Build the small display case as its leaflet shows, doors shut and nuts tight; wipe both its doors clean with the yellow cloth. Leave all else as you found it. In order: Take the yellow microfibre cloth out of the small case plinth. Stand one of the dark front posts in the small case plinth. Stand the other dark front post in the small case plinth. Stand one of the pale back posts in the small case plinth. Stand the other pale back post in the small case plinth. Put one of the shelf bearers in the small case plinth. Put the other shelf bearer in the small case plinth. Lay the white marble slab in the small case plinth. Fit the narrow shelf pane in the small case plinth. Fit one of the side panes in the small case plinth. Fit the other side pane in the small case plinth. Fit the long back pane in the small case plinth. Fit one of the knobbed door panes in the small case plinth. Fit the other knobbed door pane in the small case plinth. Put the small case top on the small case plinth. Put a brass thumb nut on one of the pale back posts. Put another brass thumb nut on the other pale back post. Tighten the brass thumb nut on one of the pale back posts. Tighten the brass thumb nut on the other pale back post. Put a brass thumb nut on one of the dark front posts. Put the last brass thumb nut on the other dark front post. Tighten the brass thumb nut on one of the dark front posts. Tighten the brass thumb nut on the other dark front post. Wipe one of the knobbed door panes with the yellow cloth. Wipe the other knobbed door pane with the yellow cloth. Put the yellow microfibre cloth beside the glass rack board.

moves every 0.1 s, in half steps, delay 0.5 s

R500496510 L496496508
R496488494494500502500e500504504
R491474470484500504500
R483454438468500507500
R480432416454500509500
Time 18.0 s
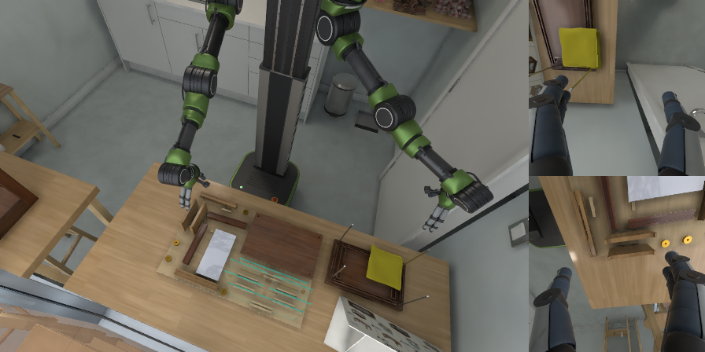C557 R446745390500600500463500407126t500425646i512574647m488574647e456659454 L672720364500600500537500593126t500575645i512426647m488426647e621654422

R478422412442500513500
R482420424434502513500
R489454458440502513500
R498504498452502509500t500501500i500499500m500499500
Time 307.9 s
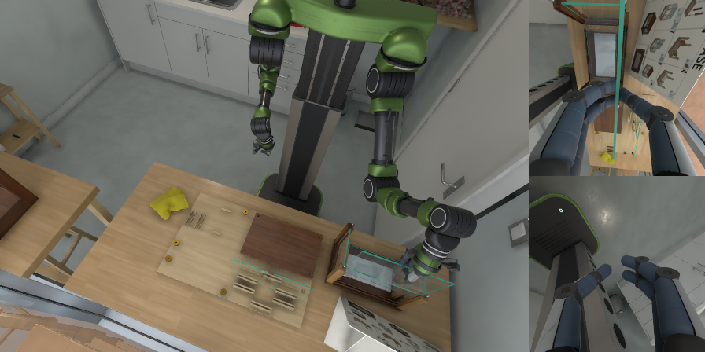C557 R515784481482590539427461556013t500484646i512514647m488515646e523707552 L623703306505600506462508408000t500509645i512494646m488495646e622707379

hold
hold
hold
hold
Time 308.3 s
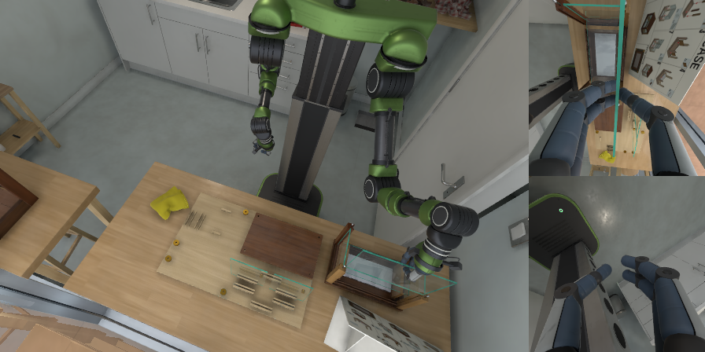C557 R515784481482590539427461556013t500484646i512514647m488515646e523707553 L623700306505600506462508408000t500509645i512494646m488495646e622706378

L498496504
L496496504
hold
hold
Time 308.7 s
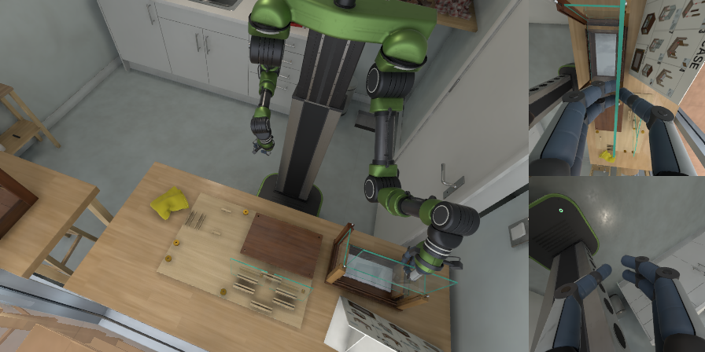C557 R515784481482590539427461556013t500484646i512514647m488515646e523707553 L623700306505600506462508408000t500509645i512494646m488495646e622706378

hold
L500496504
L502498502498500498500
L504502500
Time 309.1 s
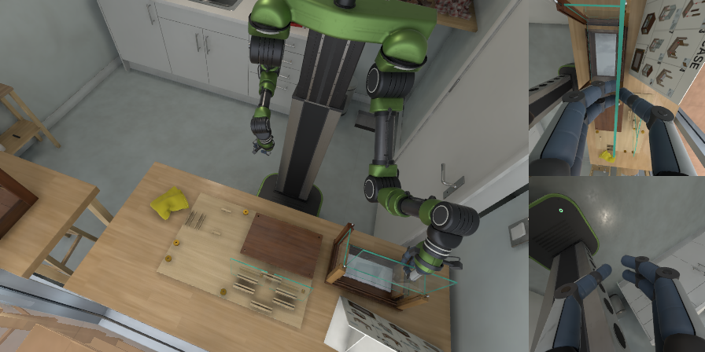C557 R515784481482590539427461556013t500484646i512514647m488515646e523707553 L623700306505600506462508408000t500509645i512494646m488495646e622706378

L504504498
L504508498t500477487m500521488
L502508500
L498506504
L494500506
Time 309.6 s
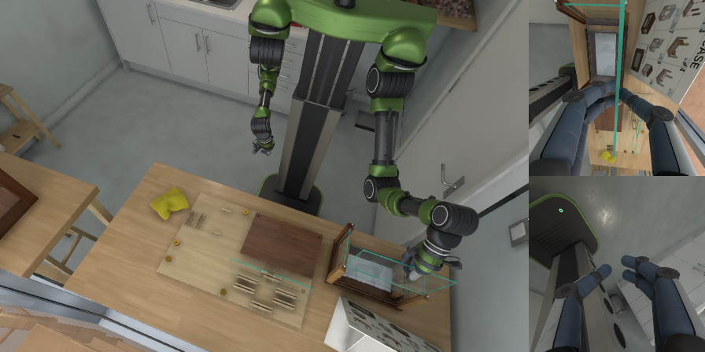C557 R515784481482590539427461556013t500484646i512514647m488515646e523707553 L623700306506600506462508408000t500509645i512494646m488495646e622706378

L492498506
hold
L496500504
L498494504
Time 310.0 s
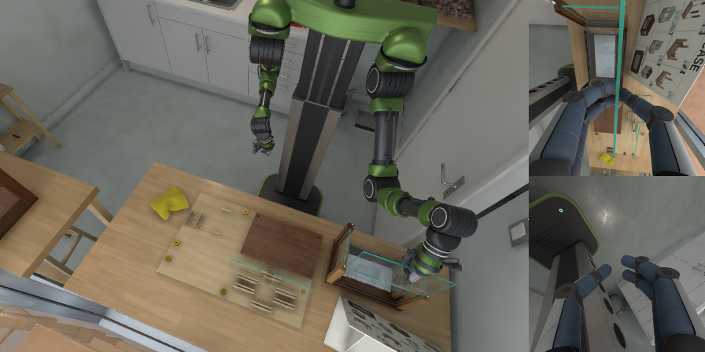C557 R515784481482590539427461556013t500484646i512514647m488515646e523707553 L624702306506600506462508408000t500509645i512494646m488495646e622707379

hold
hold
hold
hold
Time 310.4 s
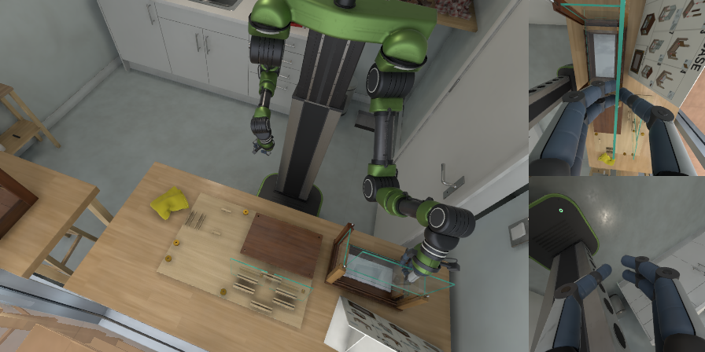C557 R515784481482590539427461556013t500484646i512514647m488515646e523707553 L623703306506600505462507408000t500509645i512494646m488495646e622707380

hold
L498484504
L498474504
L498474504
hold
L500490504
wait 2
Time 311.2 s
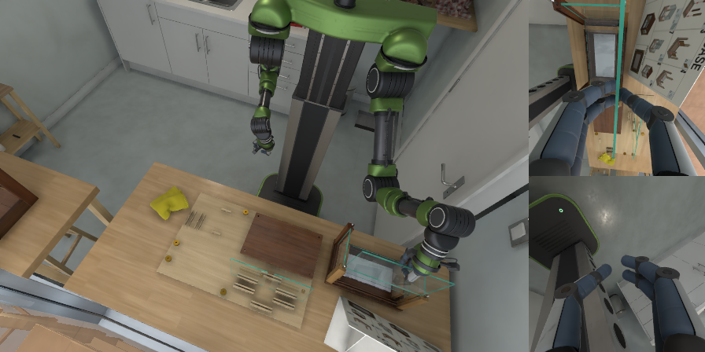C557 R515784481482590539427461556013t500484646i512514647m488515646e523707553 L623703306506600506462508408000t500509645i512494646m488495646e622707379

hold
L500496502500498498500
L502500502
L504504500
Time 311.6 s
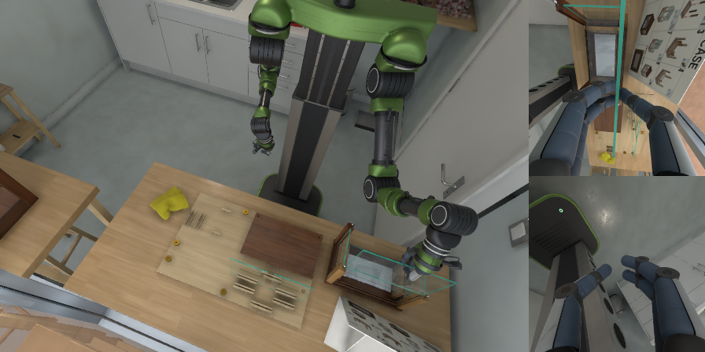C557 R515784481482590539427461556013t500484646i512514647m488515646e523707553 L623700306506600506462507408000t500509645i512494646m488494646e622706378

L506504500
hold
hold
hold
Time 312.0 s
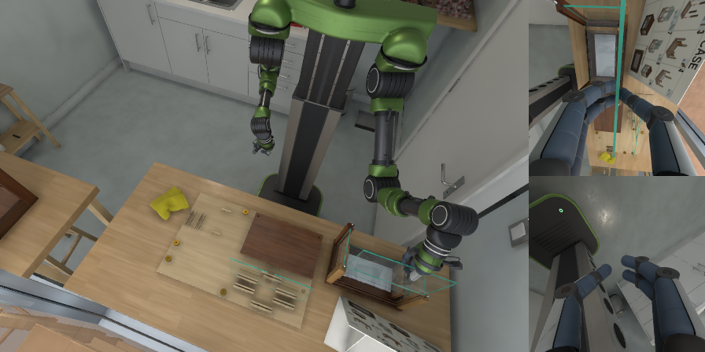C557 R515784481482590539427461556013t500484646i512514647m488515646e523707553 L623700306506600506463508408000t500509645i512494646m488494646e622706378

L498494504
hold
hold
hold
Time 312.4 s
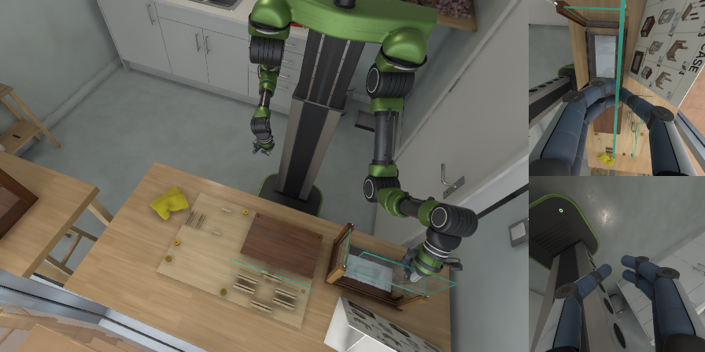C557 R515784481482590539427461556013t500484646i512514647m488515646e523707553 L624701306507600506463508407000t500509645i512494646m488494646e622706379

L498498504
L498502504498500502500
L498504504
L500502504
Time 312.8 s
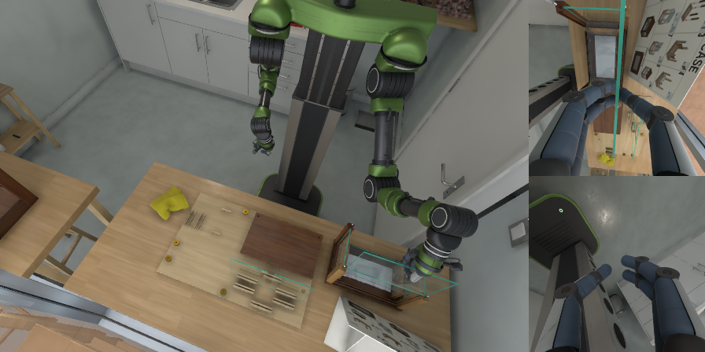C557 R515784481482590539427461556013t500484646i512514647m488515646e523707553 L624701306507600506463508407000t500509645i512494646m488494646e622706379

hold
L498494504
hold
hold
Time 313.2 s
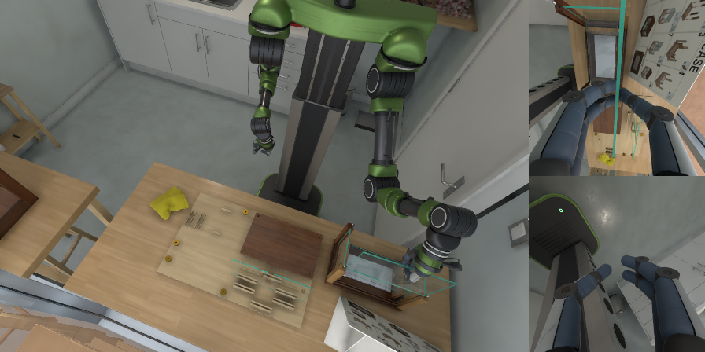C557 R515784481482590539427461556013t500484646i512514647m488515646e523707553 L624702306507600505463507407000t500509645i512494646m488494646e622707379

Lt500476487i500524485m500520489
hold
hold
L498484504
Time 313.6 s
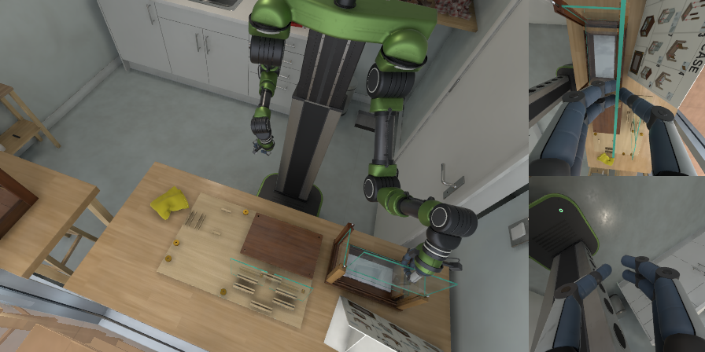C557 R515784481482590539427461556013t500484646i512514647m488515646e523707552 L624702306506600505463507407000t500509645i512494646m488494646e623707379

L498474504
L498472502
hold
hold
hold
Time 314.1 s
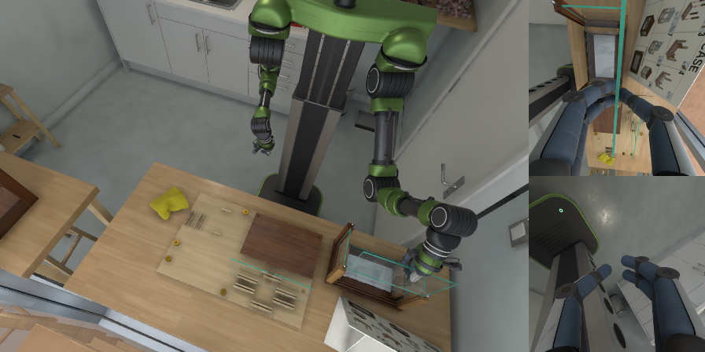C557 R515784481482590539427461556013t500484646i512514647m488515646e523707553 L624702306506600505463507407000t500509645i512494646m488494646e622707379

L500494504
hold
L498496504
L498502504
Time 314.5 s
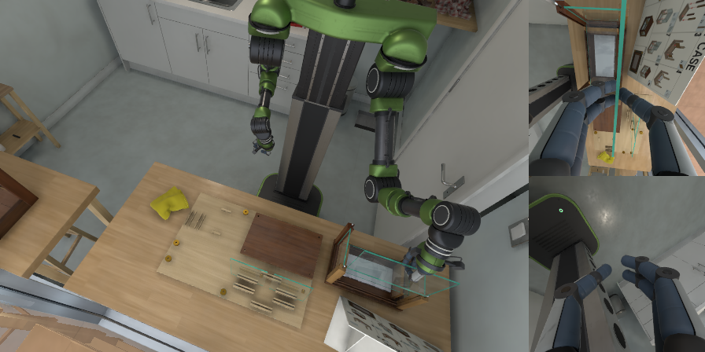C557 R515784481482590539427461556013t500484646i512514647m488515646e523707553 L623699306506600505463507407000t500509645i512494646m488494646e622705378

L498506504
L498508504
L498506504500498500500
hold
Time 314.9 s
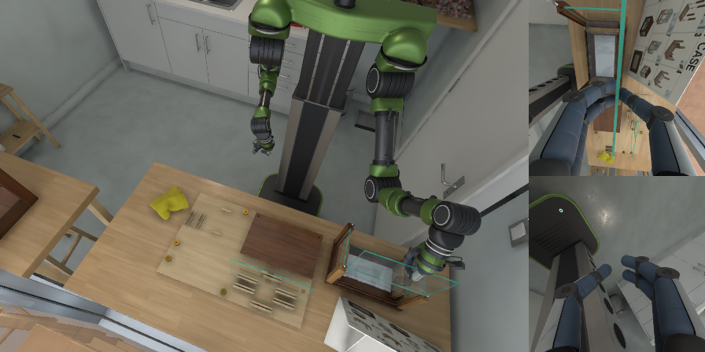C557 R515784481482590539427461556013t500484646i512514647m488515646e523707553 L624699306506600505463507407000t500509645i512494646m488494646e623705378

hold
hold
hold
L500496504
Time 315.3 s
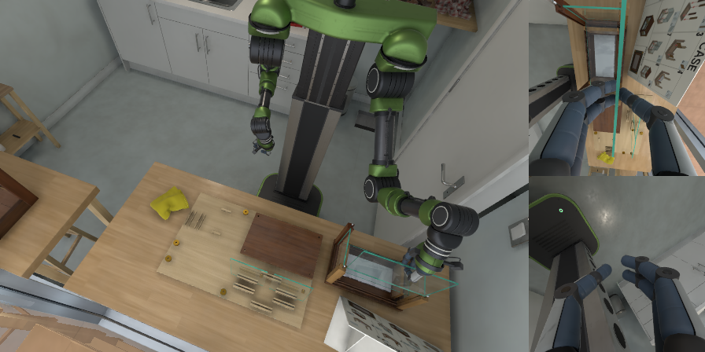C557 R515784481482590539427461556013t500484646i512514647m488515646e523707553 L623701306506600505463507407000t500509645i512494646m488494646e622706378

L500500504
L498504504
L498504504
hold
hold
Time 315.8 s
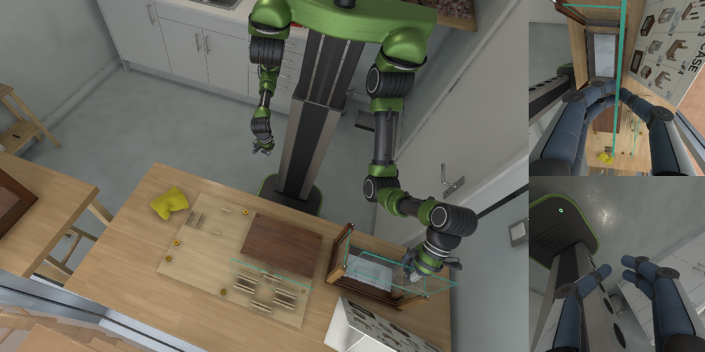C557 R515784481482590539427461556013t500484646i512514647m488515646e523707553 L623701306506600505464507407000t500509645i512494646m488494646e622707379

hold
hold
L496496504
L494496504500502498500
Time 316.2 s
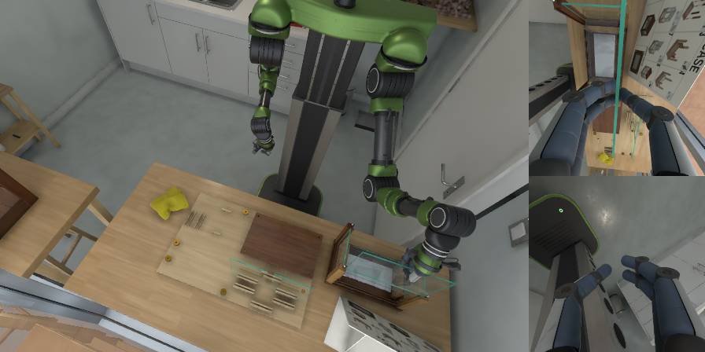C557 R515784481482590539427461556013t500484646i512514647m488515646e523707553 L623703306506600505464507407000t500509645i512494646m488494646e622707379

hold
hold
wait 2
L498498504
L498502504
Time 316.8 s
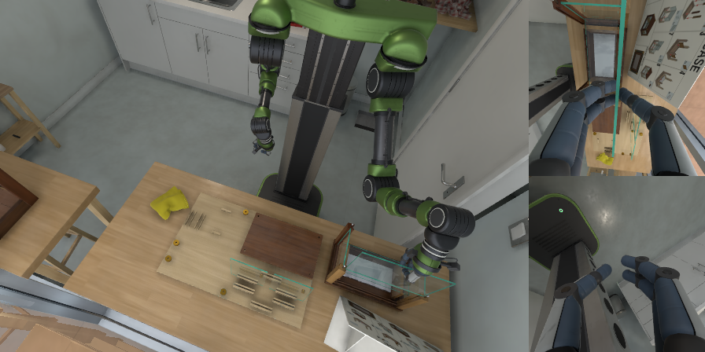C557 R515784481482590539427461556013t500484646i512514647m488515646e523707553 L623703306506600505464507407000t500509645i512494646m488494646e622707380

L498506504498498500500
L500508504
L500508504
L500504504
hold
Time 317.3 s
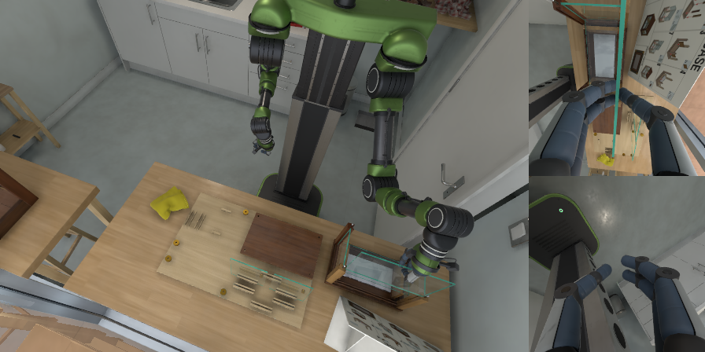C557 R515784481482590539427461556013t500484646i512514647m488515646e523707553 L623703306507600505463507407000t500509645i512494646m488494646e622707380

L498496504
hold
hold
L500496504500500502500
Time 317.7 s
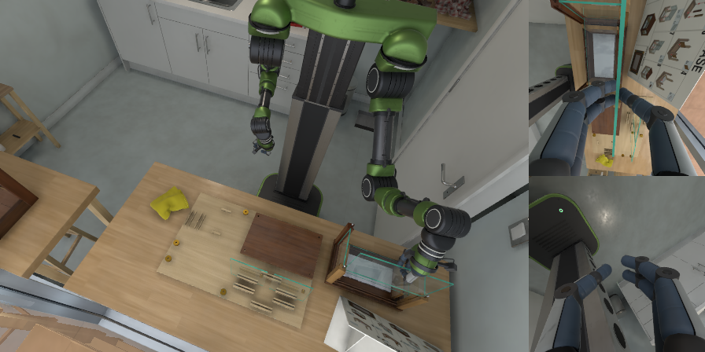C557 R515784481482590539427461556013t500484646i512514647m488515646e523707553 L622705306507600505464507407000t500509645i512494646m488494646e622709381

L502508504
L506524504500500504500
L510544504500500506500
L512558504502500506500
L510570504
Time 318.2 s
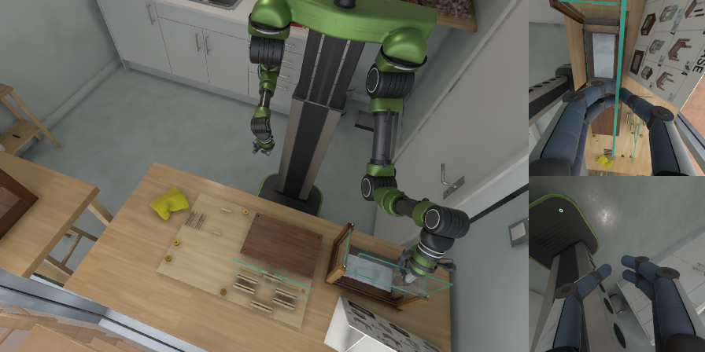C557 R515784481482590539427461556013t500484646i512514647m488515646e523707553 L622706306507600505464507407000t500509645i512494646m488494646e621709381

L506578504500502504500
L502582504
L500584504
L500584504500500500500
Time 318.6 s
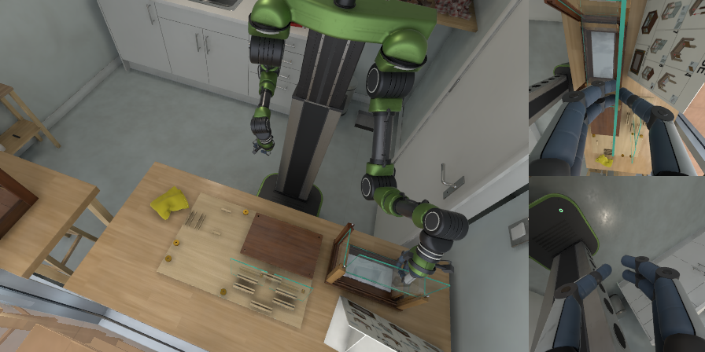C557 R515784481482590539427461556013t500484646i512514647m488515646e523707553 L623711306504600505464506407000t500509645i512494646m488494646e622711383

L498584504
L498582504
L498576504
L500562504
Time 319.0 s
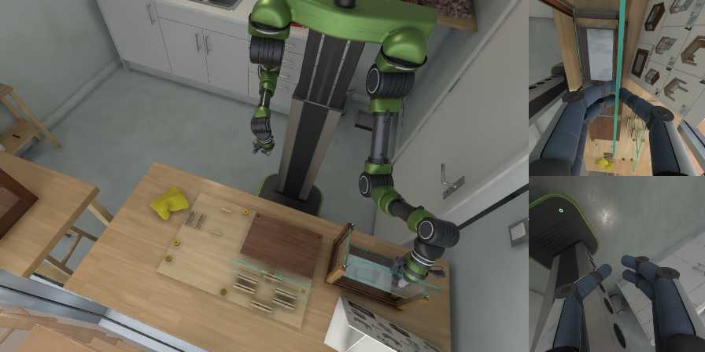C557 R515784481482590539427461556013t500484646i512514647m488515646e523707553 L625724306502600505463506407000t500509645i512494646m488494646e623716389

L500548504
L500528502
hold
L500502504
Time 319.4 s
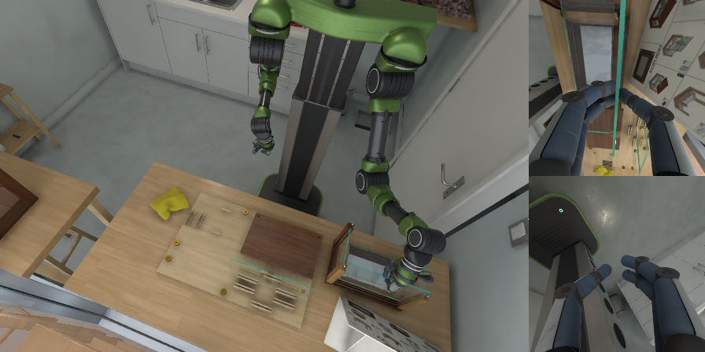C557 R515784481482590539427461556013t500484646i512514647m488515646e523707553 L624738306502600506463506407000t500509645i512494646m488494646e623720395

hold
hold
hold
L500496504
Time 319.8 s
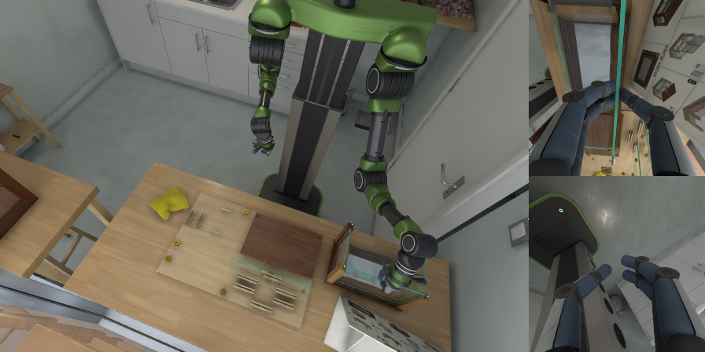C557 R515784481482590539427461556013t500484646i512514647m488515646e523707552 L624747306502600506463506407000t500509645i512494646m488494646e622723399

L500502504
L500506502498500498500
L500510502
L500510502
L500510502
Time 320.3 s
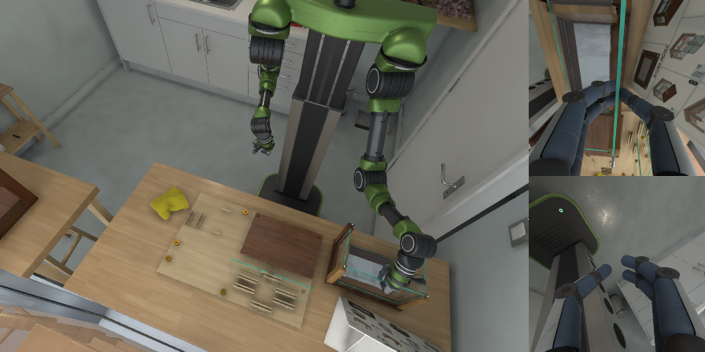C557 R515784481482590539427461556013t500484646i512514647m488515646e523707552 L624747306502600506463506407000t500509645i512494646m488494646e622723399

L500508504
hold
hold
L500496502
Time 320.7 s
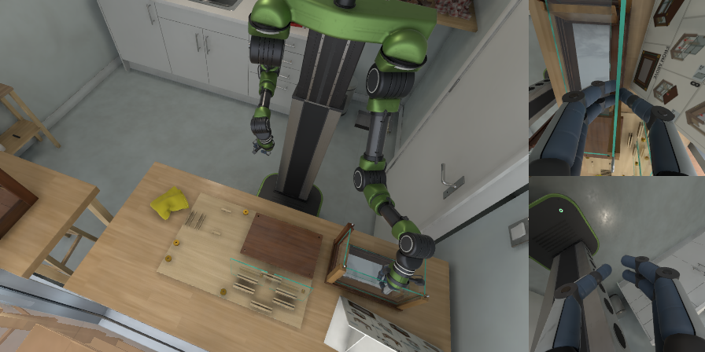C557 R515784481482590539427461556013t500484646i512514647m488515646e523707552 L625749306503600505464506407000t500509645i512494646m488494646e622723400

hold
hold
hold
hold
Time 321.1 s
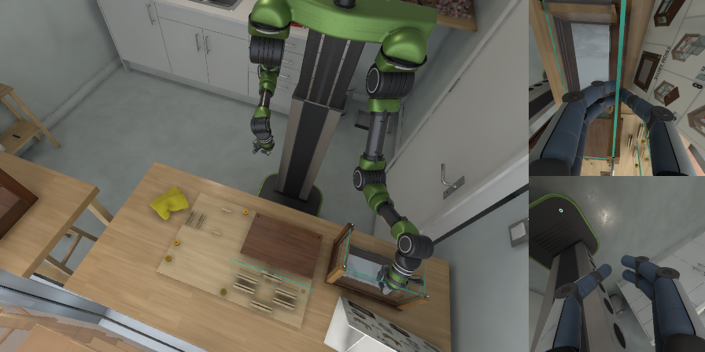C557 R515784481482590539427461556013t500484646i512514647m488515646e523707552 L625750306503600505464505407000t500509645i512494646m488494646e622724401

L500498502t500486493i500514493m500511495
Lt500499500i500501500m500501500
Lt500501500i500499500m500499500
Lt500503500i500498500m500498500
Lt500503499i500497499m500497499
Lt500505499i500495499m500493499
Lt500505500i500495500m500494500
Lt500503501
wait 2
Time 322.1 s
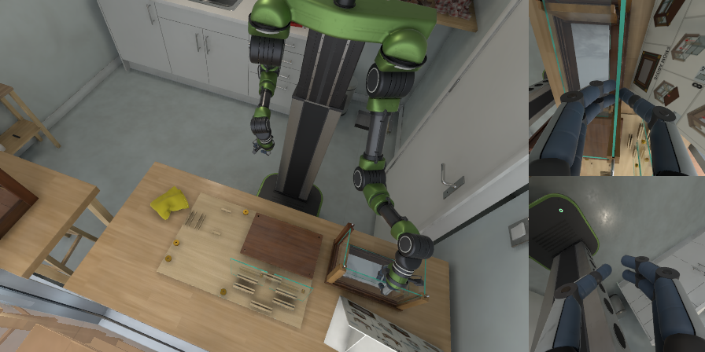C557 R515784481482590539427461556013t500484646i512514647m488515646e523707552 L625750306503600505464506407003t500511645i512491647m488492647e622723400

hold
hold
L500488504
L500474504
L500452504
